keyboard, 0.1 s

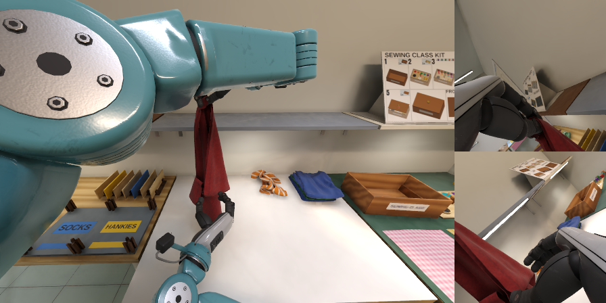R -45 322 323, -29 0 96, 96 0 29, 41, tips 15 19 125, 21 75 126, 4 75 125. L -61 66 404, -56 77 31, 67 64 -37, 0, tips 18 -44 125, 22 -54 127, 4 -44 124. Base. Head 0 28. Camera 1367, 0 46 89, 100 0 0

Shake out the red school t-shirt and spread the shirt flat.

R> f1 w5 x13 thumb 0 2 0 index 0 -3 0 middle 0 -3 -1
